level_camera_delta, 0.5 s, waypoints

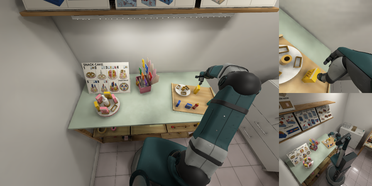R 546 616 582, 17 98 -5, 30 0 95, 22, tips 15 21 124, 16 73 126, 6 43 74. Base. Head 19 54. Camera 774, 0 80 59, 100 0 0

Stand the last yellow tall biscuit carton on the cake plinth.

R504527497500500501499t500499500i500501500m500500499 B500500500 E500500
